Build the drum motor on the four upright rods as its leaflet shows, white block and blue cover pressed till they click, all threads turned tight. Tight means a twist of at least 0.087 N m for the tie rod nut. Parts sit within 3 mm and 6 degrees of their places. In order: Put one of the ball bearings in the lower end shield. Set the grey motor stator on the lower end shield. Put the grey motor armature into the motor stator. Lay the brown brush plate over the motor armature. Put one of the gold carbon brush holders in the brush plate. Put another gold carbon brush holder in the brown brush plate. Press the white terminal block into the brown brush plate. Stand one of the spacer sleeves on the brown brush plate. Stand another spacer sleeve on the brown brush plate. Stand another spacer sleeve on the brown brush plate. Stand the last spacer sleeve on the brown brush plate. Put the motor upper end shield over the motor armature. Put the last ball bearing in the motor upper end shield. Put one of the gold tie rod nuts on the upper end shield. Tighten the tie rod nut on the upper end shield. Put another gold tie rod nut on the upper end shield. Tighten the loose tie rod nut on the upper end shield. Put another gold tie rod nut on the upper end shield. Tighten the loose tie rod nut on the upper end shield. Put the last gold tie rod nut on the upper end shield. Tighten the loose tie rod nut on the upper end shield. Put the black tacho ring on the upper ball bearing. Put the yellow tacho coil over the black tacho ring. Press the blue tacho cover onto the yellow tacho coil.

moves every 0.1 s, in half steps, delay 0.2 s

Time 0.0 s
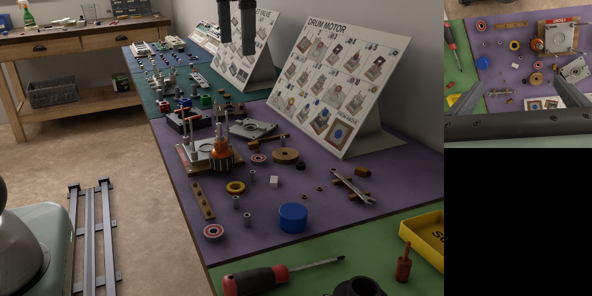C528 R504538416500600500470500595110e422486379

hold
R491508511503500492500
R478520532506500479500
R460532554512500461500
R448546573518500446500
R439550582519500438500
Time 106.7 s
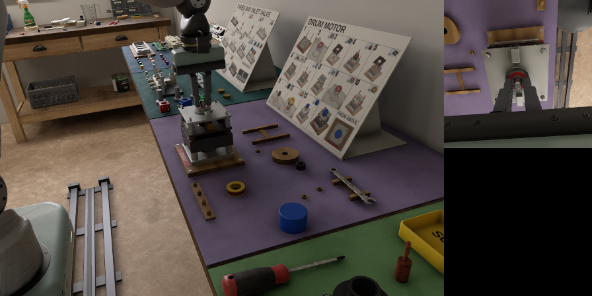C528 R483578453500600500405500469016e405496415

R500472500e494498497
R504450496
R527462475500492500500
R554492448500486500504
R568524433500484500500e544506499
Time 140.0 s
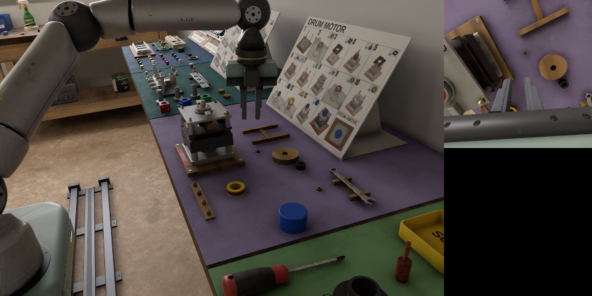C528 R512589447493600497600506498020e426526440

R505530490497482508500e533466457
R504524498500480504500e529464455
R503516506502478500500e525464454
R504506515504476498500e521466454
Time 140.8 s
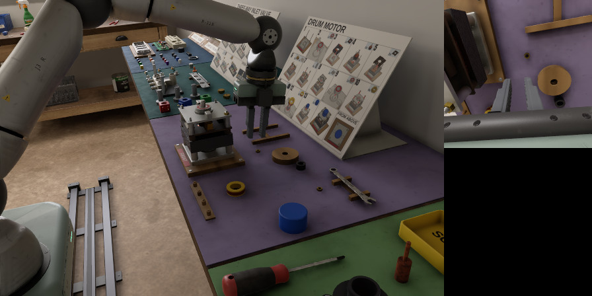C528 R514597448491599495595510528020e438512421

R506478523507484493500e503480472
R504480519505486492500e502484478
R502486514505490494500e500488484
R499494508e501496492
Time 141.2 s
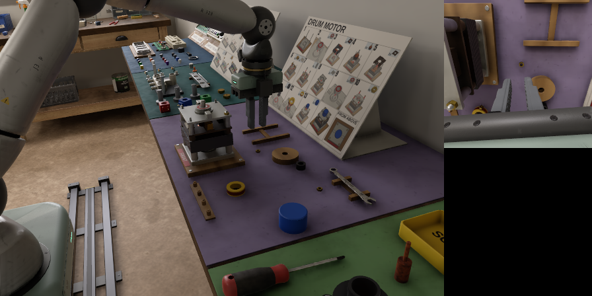C528 R515593453498600499591502542020e439507414

R500498502
hold
hold
R500506500500480500500
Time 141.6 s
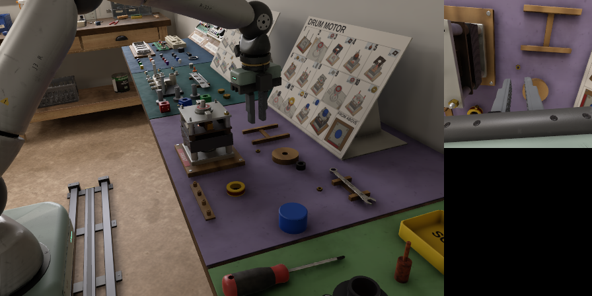C528 R515591454500600500589500545020e439507413

R500512500500458500500
R500518500500436500500
R500522500500420500500
R500524500500412500500
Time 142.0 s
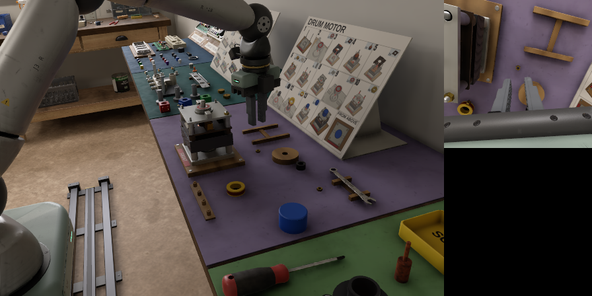C528 R515594454500600500572500569020e441507412

R500526500500410500500
R500526498500410500500
R500526500500408500500
R500526500500408500500
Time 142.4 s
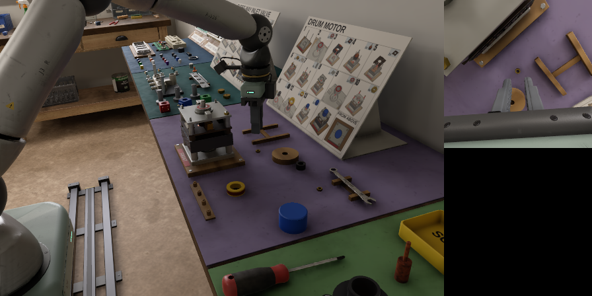C528 R515599454500600500512500599020e445507409

R500526500500410500500
R500526498500410500500
R500526500500412500500
R500522500500428500500
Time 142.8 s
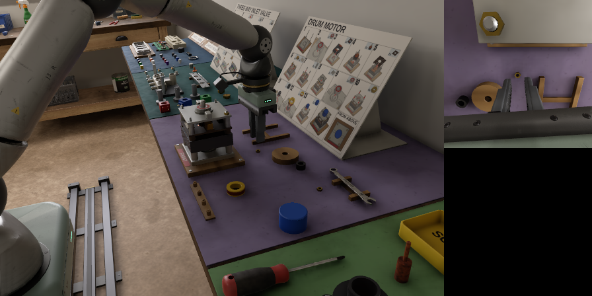C528 R515605454500600500446500584020e449509405

R500520500500448500500
R500524500500472500500
R500528500
R500518500
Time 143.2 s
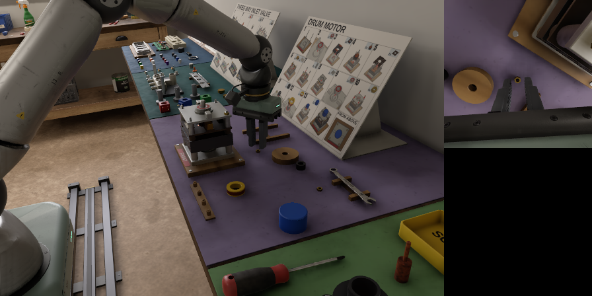C528 R515610454500600500417500555020e452510404

R500504500500500500480
hold
hold
hold
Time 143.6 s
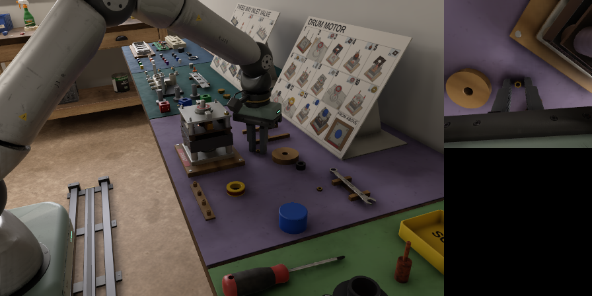C528 R515612454500600500416500555009e453511404

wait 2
R500472500
R500440500
R496408498500494500500
R490392497500484500500
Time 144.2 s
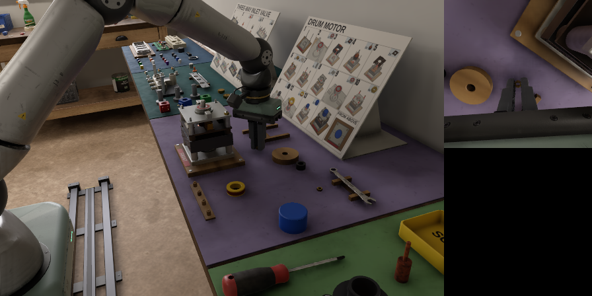C528 R515606454500600500416500555009e451509403

R475390489500458500500
R462400484500432500500
R450428478500416500500
R444456478500408502500
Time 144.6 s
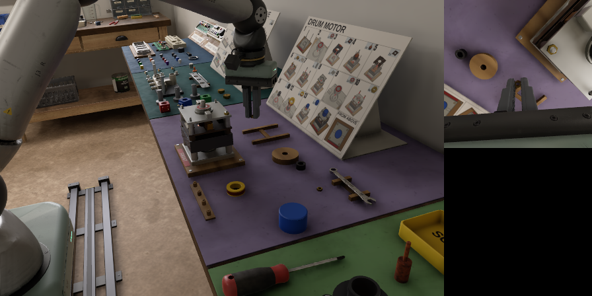C528 R510583452501600500404501526009e443500395

R442474478498402502500
R442482478498402500500
R442484478500402500500
R444484476500402500500
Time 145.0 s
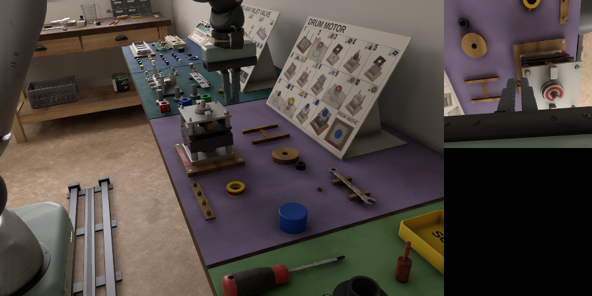C528 R497575447500600500411500455009e435492386

R444486476500402500500
R444486478500402500500
R444492478500402500500
R448502480498410500500
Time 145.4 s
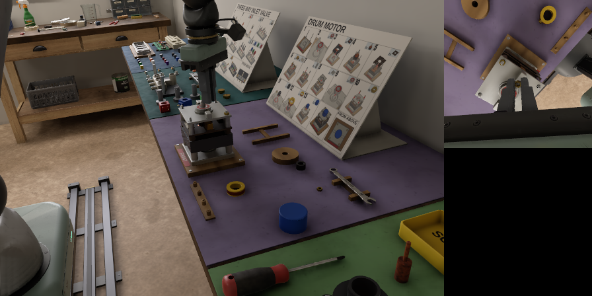C528 R485572442501600500465501406009e425487379

R463522486498440500500
R483538494500468502500
R494528497
hold
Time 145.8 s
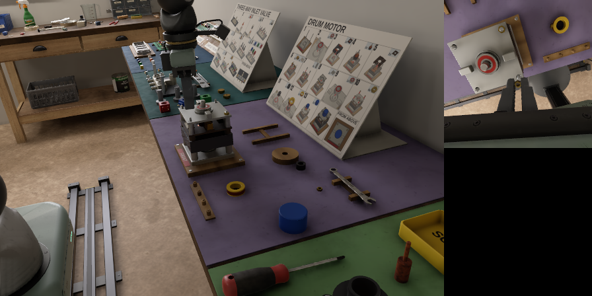C528 R477576439501600500513500401009e420485376

hold
hold
R502508500
R502516500
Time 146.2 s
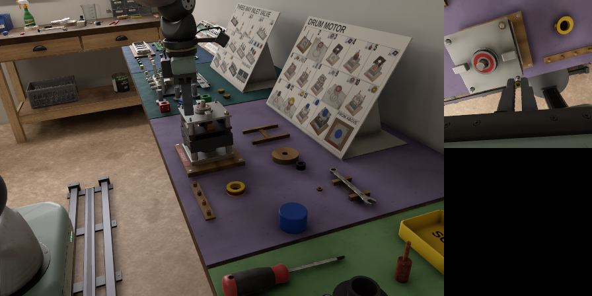C528 R476577439500600500514500401009e420485376

R502518500
R502514500
R502508500
hold
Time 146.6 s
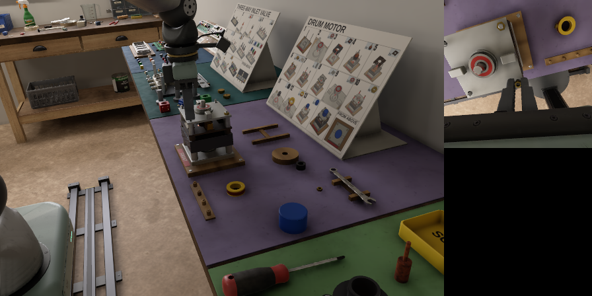C528 R477581439500600500513500401009e422485377

hold
R502500500500546498500
R502500500500594498500
R502500500500610500500
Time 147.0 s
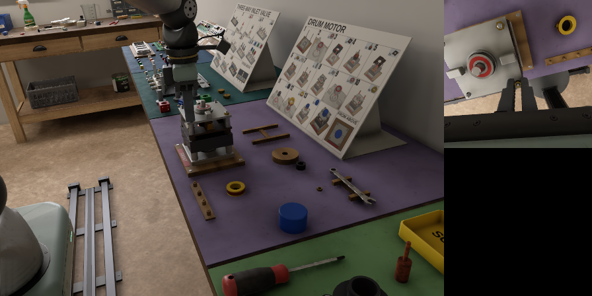C528 R477581439500600500500500400009e422485377

R502500500500610500500
R500500500500612500500
R500500500500612500500
R500500500500610500500
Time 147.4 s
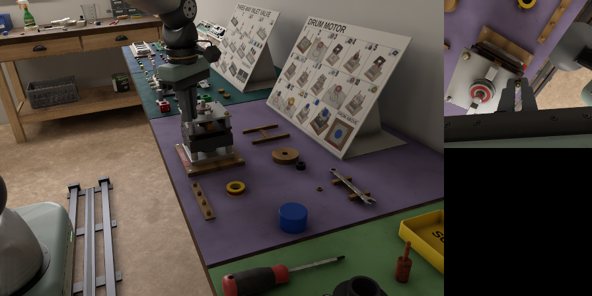C528 R477581439500600500425500434009e420485378

R500500500500610500500
R500500500500612500500
R498500500500612500500
R498500500500610500500
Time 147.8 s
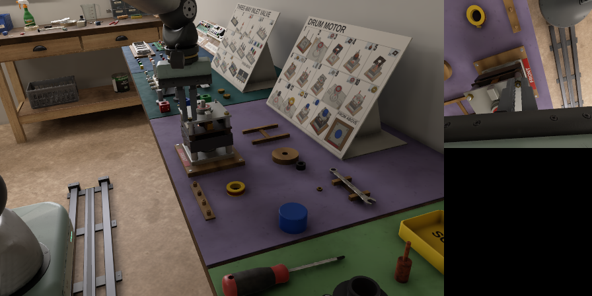C528 R477581439500600500401500513009e419485380

R498500500500610500500
R498500500500612500500
R498500500500612500500
R498498500500610500500
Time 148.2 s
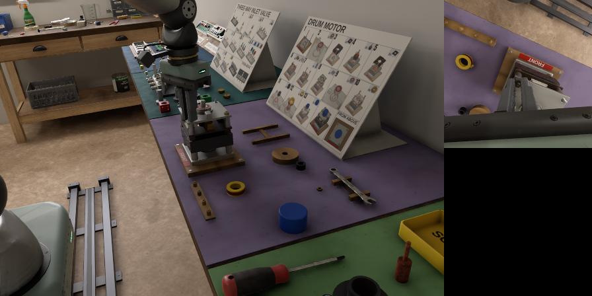C528 R477581439500600500444500583009e418485381

R498498502500610500500
R498498502500612500500
R498498502500612500500
R498500502500610500500
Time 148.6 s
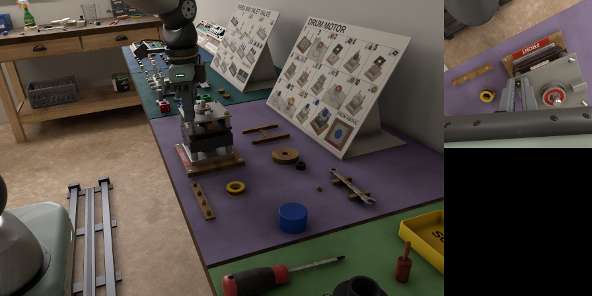C528 R477581439500600500526500597009e417485382

R498500502500610500500
R498500502502612500500
R500500502502612500500
R500500502500610500500
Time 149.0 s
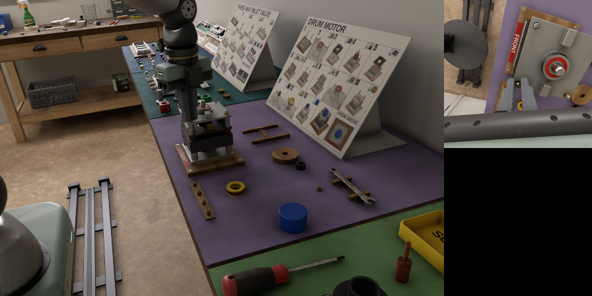C528 R477581439500600500589500545009e416485383

R500498502500612500500
R500498502500612500500
R500500502500604500500
R500498502500564500500
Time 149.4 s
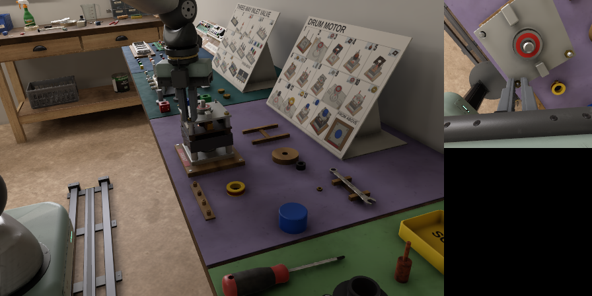C528 R477581439500600500593500462009e415485384

hold
hold
hold
R500498502500500500510
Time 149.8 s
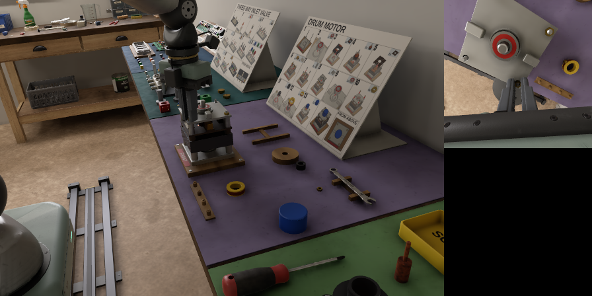C528 R477581439500600500578500438009e415485384

R500498502500500500506
hold
hold
R500502500500474500500
R500502500500426500500
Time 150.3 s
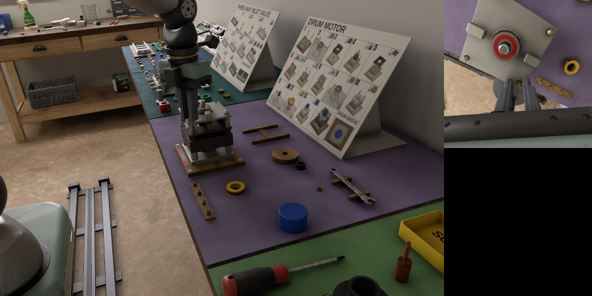C528 R477581439500600500578500437015e415485384

R500500498500396500500
R500500498502388500500
R500500500502386500500
R500500500500386500500
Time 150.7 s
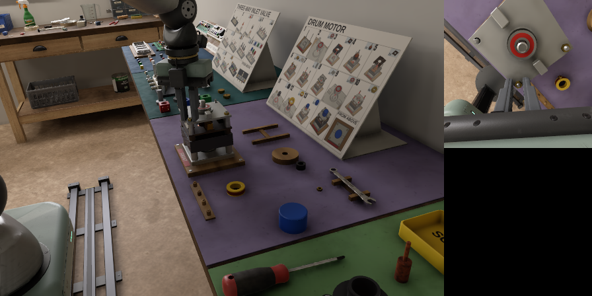C528 R477581439500600500600500490015e416485383

R500500500500386500500
R500500500500386500500
R500502500500386500500
R500502500500386500500
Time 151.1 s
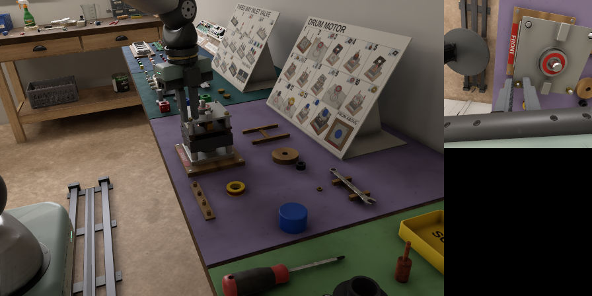C528 R477581439500600500571500570015e417485382

R500500500500386500500
R500500500500384500500
R500500500500384500500
R500500498500386500500
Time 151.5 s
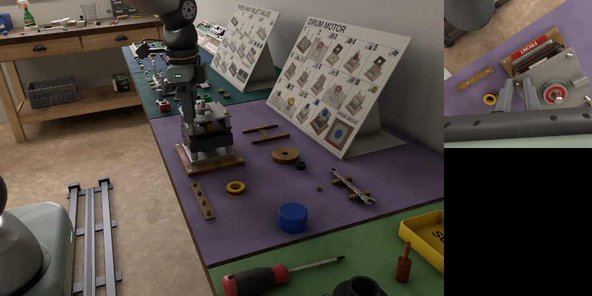C528 R477581439500600500492500600015e418485381

R500500500500386500500
R500500500500386500500
R500500500500386500500
R500500500500386500500
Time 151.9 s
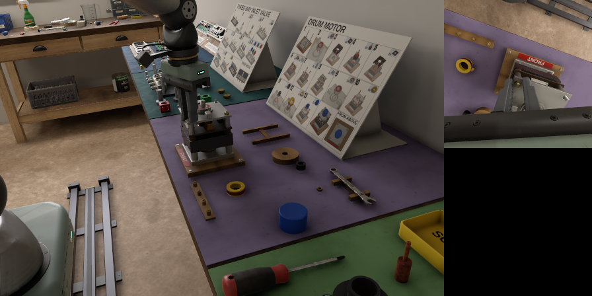C528 R477581439500600500418500558015e419485380

R500500500500386500500
R500500500500386498500
R500500500500386498500
R500500500500386500500
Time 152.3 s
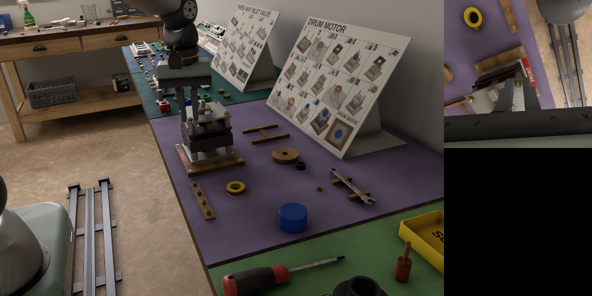C528 R477581439500600500403500475015e420485379

R500500500500386500500
R500500500500386500500
R500500500500412500500
R500500500500458500500
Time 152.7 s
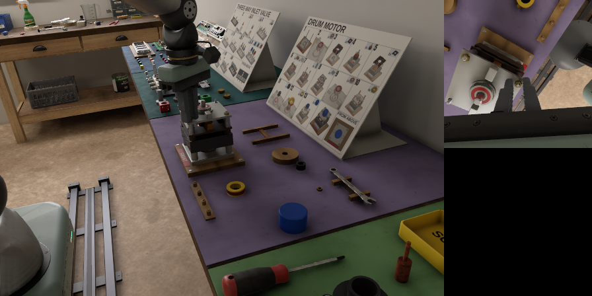C528 R477581439500600500457500410015e421485378

hold
hold
hold
R500500500500500500485
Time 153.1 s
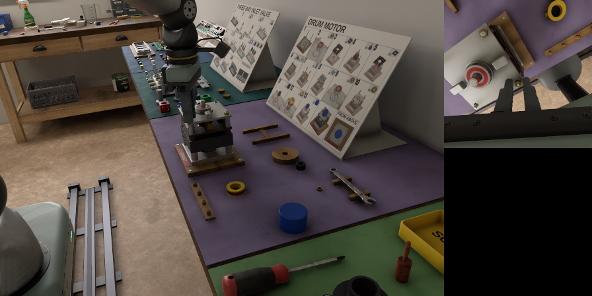C528 R477581439500600500485500401015e421485377

hold
hold
hold
R500500500500526500500
R500500500500572500500
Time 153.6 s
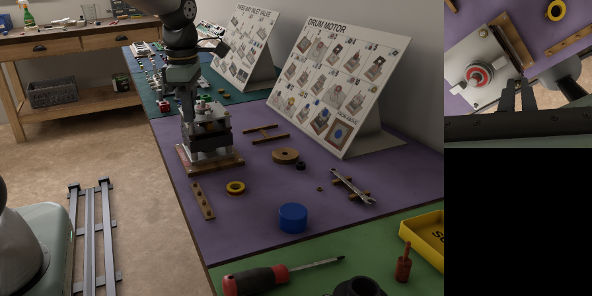C528 R476581439500600500485500401009e421485377

R500500500500604500500
R500500500500614500500
R500500500500614500500
R500500500500614500500
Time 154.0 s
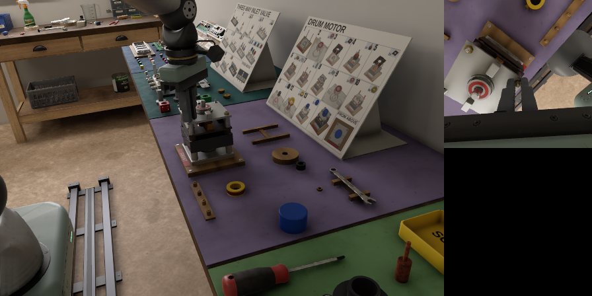C528 R477581439500600500433500425009e420485378

R500500500500614500500
R500500500500614500500
R500500500500614500500
R498500500500614502500
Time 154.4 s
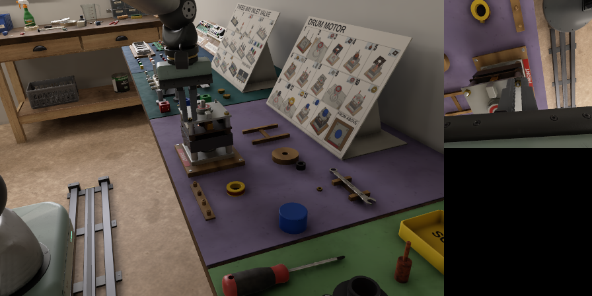C528 R477581439500600500400500503009e419485380

R498500500500614500500
R498500500500614500500
R498500500500614500500
R498500500500614502500
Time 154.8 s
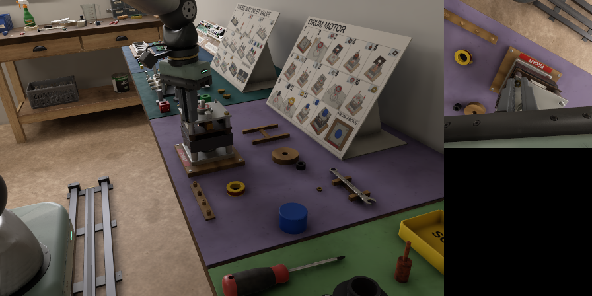C528 R477581439501600500438500578009e418485381

R498500500502614500500
R498500500502614500500
R498500502500614500500
R498500502500614502500
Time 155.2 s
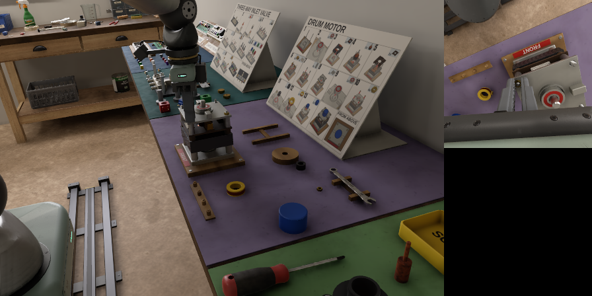C528 R477581438501600500520500598009e417485382

R498500502502614500500
R498500502500614500500
R498500502500614500500
R498500502500616500500
